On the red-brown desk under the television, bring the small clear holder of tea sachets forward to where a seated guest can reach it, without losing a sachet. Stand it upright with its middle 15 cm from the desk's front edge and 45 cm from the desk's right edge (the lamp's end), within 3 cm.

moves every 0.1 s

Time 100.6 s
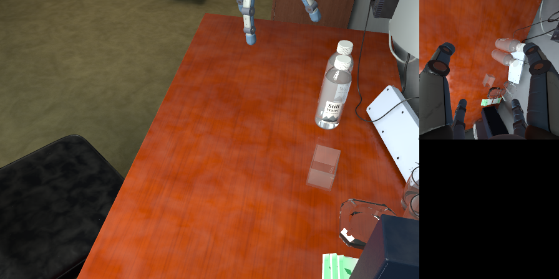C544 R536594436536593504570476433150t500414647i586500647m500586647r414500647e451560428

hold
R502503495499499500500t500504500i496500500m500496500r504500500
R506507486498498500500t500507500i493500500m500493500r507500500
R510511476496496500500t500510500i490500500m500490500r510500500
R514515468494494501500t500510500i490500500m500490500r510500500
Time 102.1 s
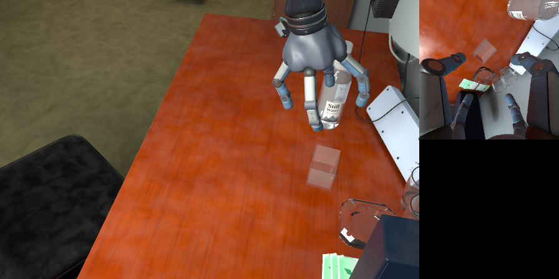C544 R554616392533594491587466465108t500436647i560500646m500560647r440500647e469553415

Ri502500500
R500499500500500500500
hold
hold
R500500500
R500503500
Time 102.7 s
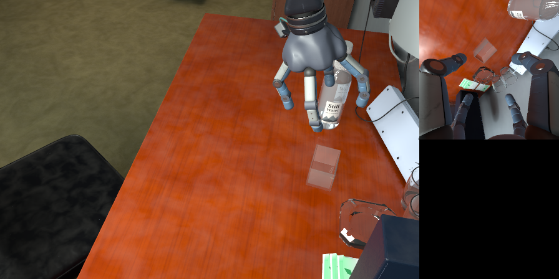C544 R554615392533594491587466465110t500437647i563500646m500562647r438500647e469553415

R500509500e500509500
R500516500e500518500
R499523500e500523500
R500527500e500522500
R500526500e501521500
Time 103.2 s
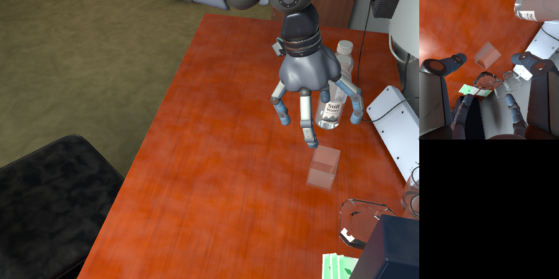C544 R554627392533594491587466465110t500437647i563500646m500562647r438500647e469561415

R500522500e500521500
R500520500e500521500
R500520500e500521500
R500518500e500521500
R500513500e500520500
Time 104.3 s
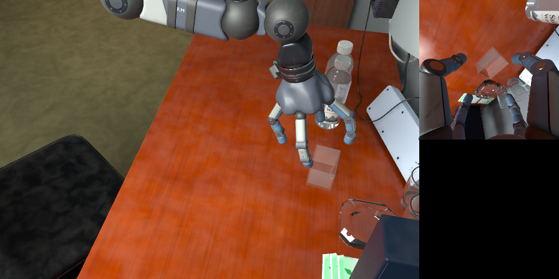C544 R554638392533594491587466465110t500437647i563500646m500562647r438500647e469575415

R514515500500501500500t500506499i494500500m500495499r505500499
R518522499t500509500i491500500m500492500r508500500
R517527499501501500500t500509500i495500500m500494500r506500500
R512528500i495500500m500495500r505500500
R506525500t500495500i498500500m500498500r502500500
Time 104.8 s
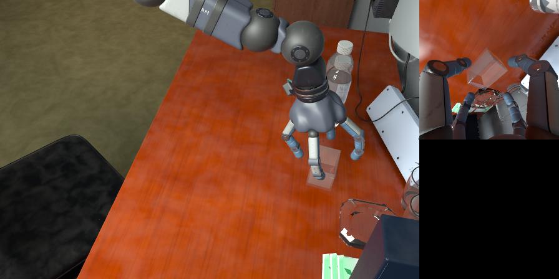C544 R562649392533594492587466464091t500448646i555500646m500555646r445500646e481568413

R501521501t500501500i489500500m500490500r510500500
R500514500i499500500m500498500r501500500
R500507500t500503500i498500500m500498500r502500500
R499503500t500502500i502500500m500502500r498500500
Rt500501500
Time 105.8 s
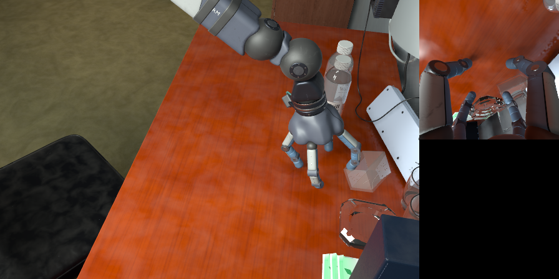C544 R563656392533594492587466464087t500448647i551500646m500552647r448500647e486563412

R501495499t500491500i509500500m500508500r491500500
R501494500t500490500i510500500m500510500r490500500
R501493499
R501491499
R502486498i502500500
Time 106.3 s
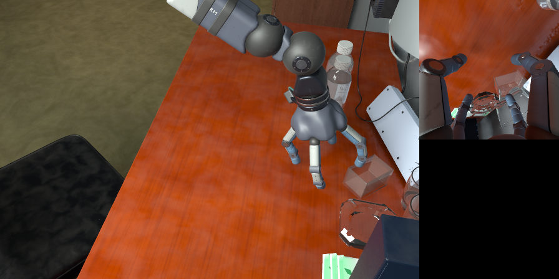C544 R563652391533594492587466464109t500437647i562500647m500562647r438500647e484565412

R503480499
R505471499500502499500
R507462498501504499500
R509455497503508498500
R513450495504512497500
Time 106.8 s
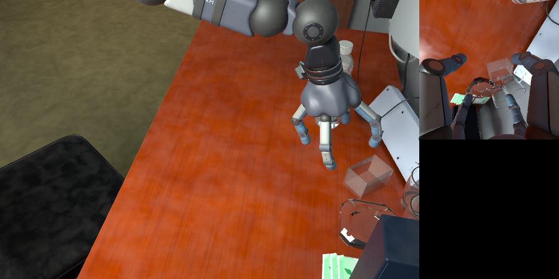C544 R566635390534594491584465458110t500437647i563500647m500563647r437500647e480568413

R515449495505514497500
R517450495505514497500
R516455494504513497500
R515461495504512498500
R513469497503509498500
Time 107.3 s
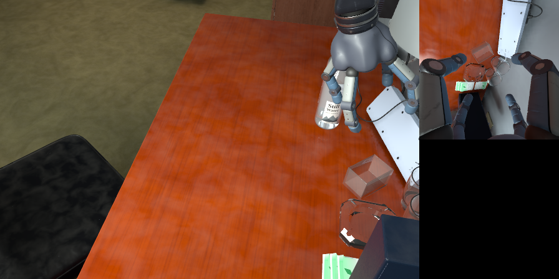C544 R574610388537592490569466436110t500437647i563500647m500563647r437500647e487562411

R511478498502506499500
R505489499
R502496499501501500500
hold
hold
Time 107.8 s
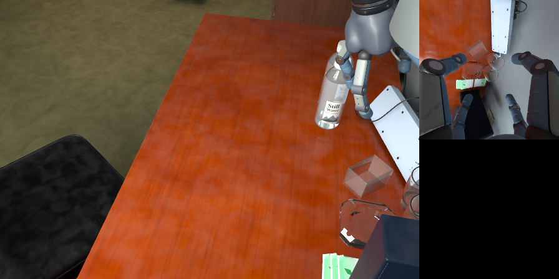C544 R577604387537592490564466431110t500437647i563500647m500563647r437500647e490559411

R500501499
R500505500e498505497
R500511500e498511498
R500518500e499518499
R500523500e499522500
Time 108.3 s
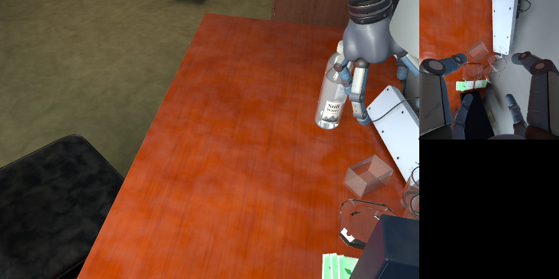C544 R577608387537592490564466431110t500437647i563500647m500563647r437500647e490563410

R500528500e499524501
R500527501e499523501
R501522501e499522501
R501519500e500522500
R500521500e500523500
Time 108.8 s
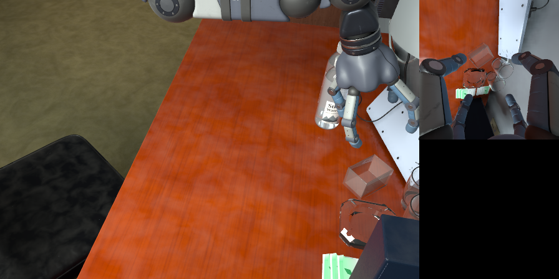C544 R577622387538592490565466431110t500437647i563500647m500563647r437500647e490575410

R500522500e499523501
R500523500e499523501
R500521500e500522501
R500518499e500521500
R500511500e500516500
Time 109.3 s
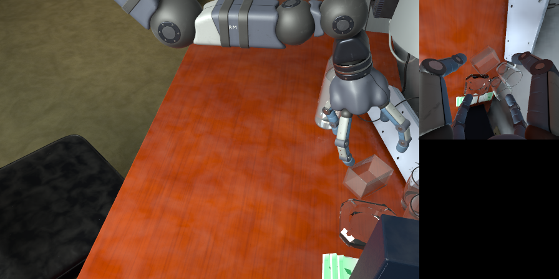C544 R577633387537592490565467431110t500437647i563500647m500563647r437500647e490587410

hold
hold
R500500500500500500500
hold
hold
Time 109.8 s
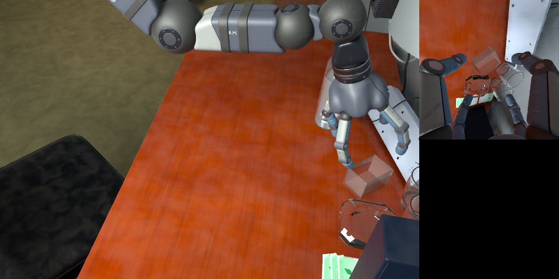C544 R577634387538592490564466431110t500437647i563500647m500563647r437500647e490589410

R504508499502505500500t500504500i497500500m500497500r503500500
R508516498504510499500t500506500i494500500m500494500r505500500
R511522498506514499500i491500500m500495500r505500500
R511525498507516499500i495500500m500495500r505500500
R511527498505512499500i495500500m500495500r505500500
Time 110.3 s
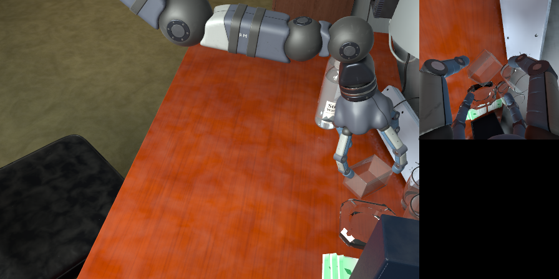C544 R582644386537593491548473416098t500443647i556500647m500557647r443500647e493585409

R508527499502506500500t500501500m500495500r505500500
R505526500t500502500
R503522500t500504500
R501517500t500503500i495500500m500496500r504500500
R500512500t500506500i490500499m500490499r510500499
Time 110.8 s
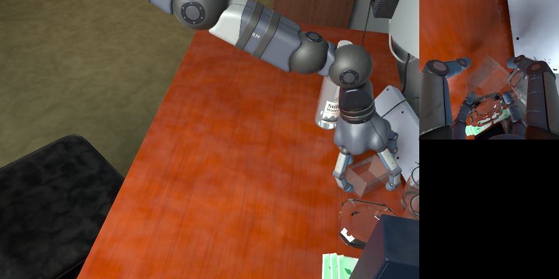C544 R584655386536593490545473415089t500446647i551500647m500551647r448500647e500576408

R500506500t500501500i499500500m500499500r501500500
Ri503500500m500503500r497500500
Rt500499500
Ri503500500
Rt500502500i498500500m500498500r502500500
R500501500t500505500i495500500m500495500r505500500
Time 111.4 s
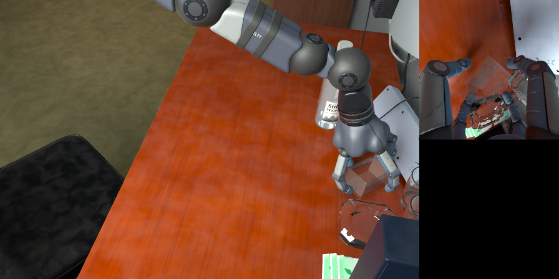C544 R584656386536593490545473415088t500448647i552500646m500552646r448500646e500575408

Rt500505500
Rt500505500i495500500m500495500r505500500
R500501500t500505500i495500500m500495500r505500500
Rt500505500i495500500m500495500r505500500
R500500500t500505500i499500500m500495500r500500501
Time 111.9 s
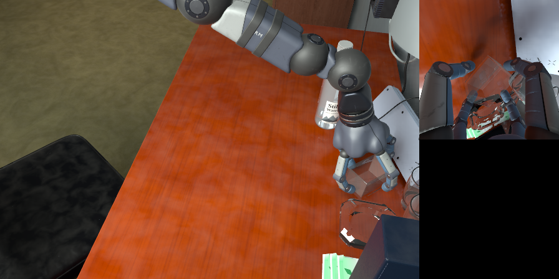C544 R584657386536593490545473415073t500456647i546500647m500544647r454500647e501573407

Rt500505500i501500500m500495500r499500500
Rt500505500m500495500
Rt500505500m500495500
Rt500505500m500495500
Rt500505500m500495500
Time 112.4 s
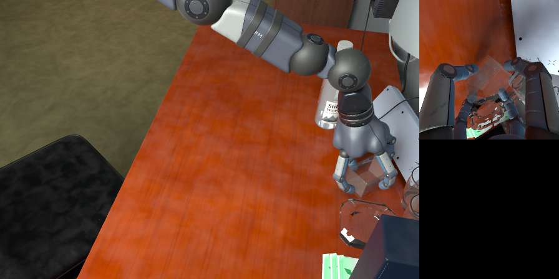C544 R584657386536593490545473415058t500463647i547500647m500537646r453500647e501574407

Rt500505500m500495500
Rt500505500m500495500
Rt500501500m500495500
Rt500503499i495500500m500496499r505500500
Rt500506498i490500499m500491497r510500499
Rt500510496i486500497m500487495r514500497
R500499500
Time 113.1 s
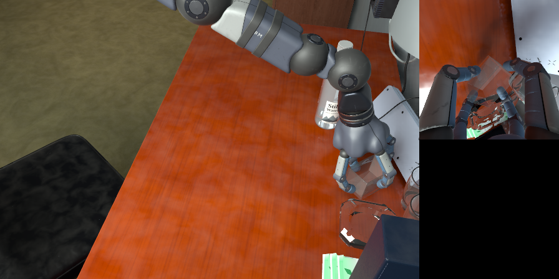C544 R584657386536593490545473415049t500468646i545500647m500533646r455500647e501574407

R500496500
R499491500t500508497
R498486500
R496484500
R494485499
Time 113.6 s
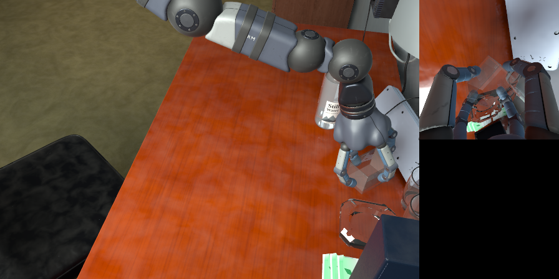C544 R583651386536593490545473415048t500468646i544500646m500532646r455500646e497580408

R492489499500501500500
R495494500
hold
hold
R500500500
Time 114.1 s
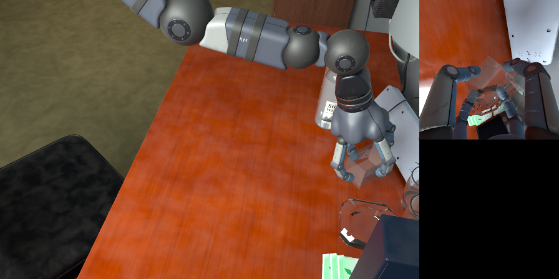C544 R581648386536593490545473415048t500468646i544500646m500532646r455500646e494584409

R498500500
R491499499
R481499499500501500500
R470499499500502500500
R462498499500502500500
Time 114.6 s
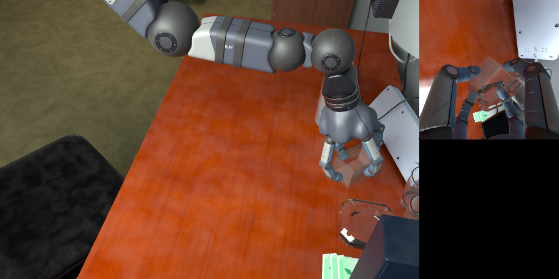C544 R573648385536593489543473414048t500468646i544500646m500532646r455500646e486592410

R456498498500503500500
R452499497500503500500
R451499498500504500500
R451499497500504500500
R452499497500504501500
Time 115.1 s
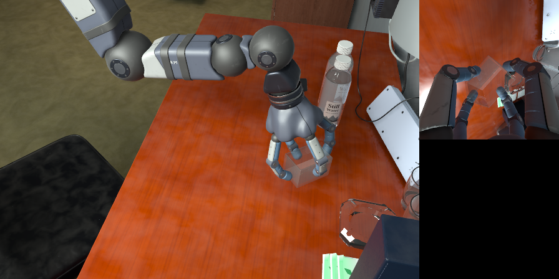C544 R548647385536592487538473412048t500468646i544500646m500532646r455500646e465607414

R452500498500505501500
R452501497500505500500
R451502497500505500500
R451502498500506501500
R452503498500507501500
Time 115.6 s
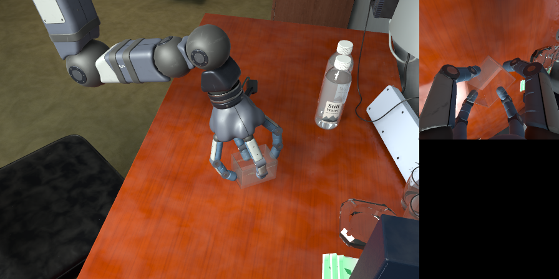C544 R522647384534593484530473408048t500468646i544500646m500532646r455500646e444614419

R452505498500507500500
R453507498500507500500
R460510498500507501500
R469513498500506501500
R481515499500504500500
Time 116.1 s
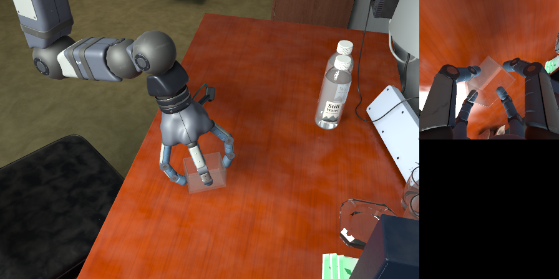C544 R500651383532593481518474405048t500468646i544500646m500532646r455500646e426615428

R490515500
R497512499499501500500
R499508499
hold
hold
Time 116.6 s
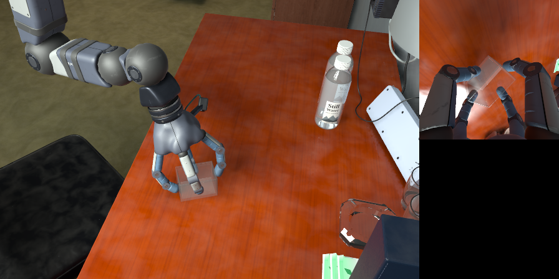C544 R497657383532593479516473405048t500468646i544500646m500532646r455500646e423615431

hold
R500501500t500504499i494500499m500494498r506500499
Rt500501500i499500500m500499500r501500500
R500501500t500499500i501500500m500501500r499500500
hold
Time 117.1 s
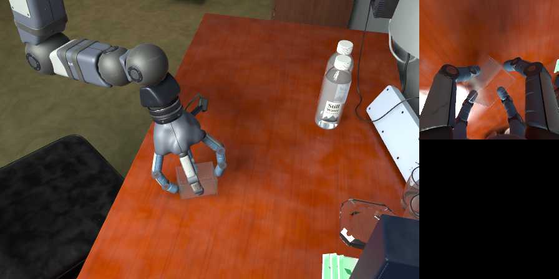C544 R497657383531593479516473405052t500467646i546500647m500534647r453500646e423615431

Rt500499500i501500500r499500500
R500500500t500499500m500501500r499500500
R500494500t500494500i505500500m500505500r495500500
R500485500t500486500i508500500m500514500r491500500
R501474500t500485500i510500500m500515500r489500500
R500465500500500499500t500486500i511500500m500514500r489500500
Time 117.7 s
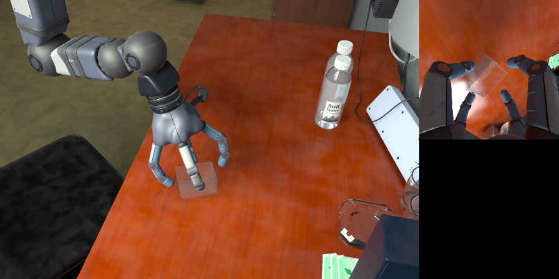C544 R497649383532592479516473405079t500452647i555500647m500547647r444500646e424615430

R500458500499500497500t500488500i511500500m500512500r489500500
R500456500498500496500t500489500i512500500m500512500r489500500
R500462500498500497500t500489500i512500500m500512500r488500500
R500471500498500498500t500489500i512500500m500512500r488500500
R500485500t500489500i512500500m500512500r488500500
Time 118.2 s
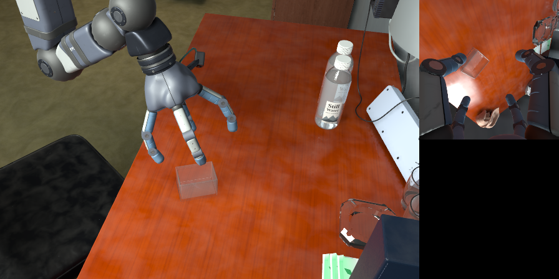C544 R497630383537590476515469406115t500434647i573500647m500565647r426500647e430615426

R500495500t500488500i511500500m500512500r489500500
Rt500489500i511500500m500511500r490500500
Rt500489500m500511500
Rt500492501m500511500r497500500
Rt500493500m500508500
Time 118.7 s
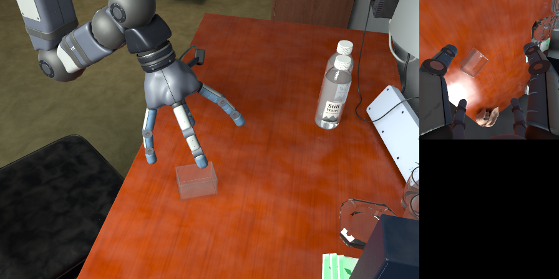C544 R497629383537590476515469406150t500417647i586500647m500584647r414500647e430615426

hold
Rm500501500
hold
hold
hold
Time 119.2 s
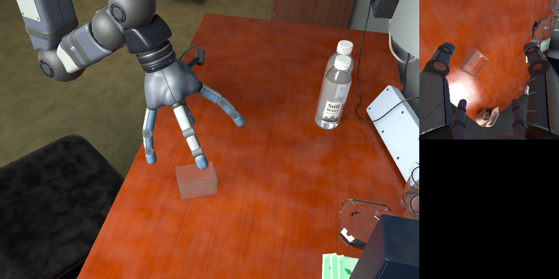C544 R497629383537590476515469406150t500414647i586500647m500586647r414500647e430615426

hold
hold
hold
hold
hold
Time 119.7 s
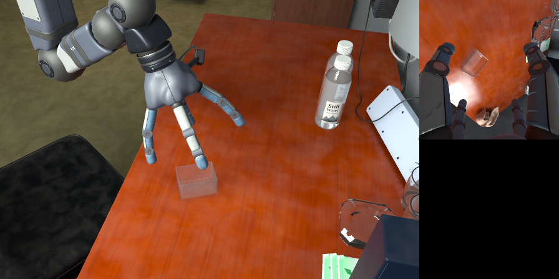C544 R497629383537590476515469406150t500414647i586500647m500586647r414500647e430615426

done
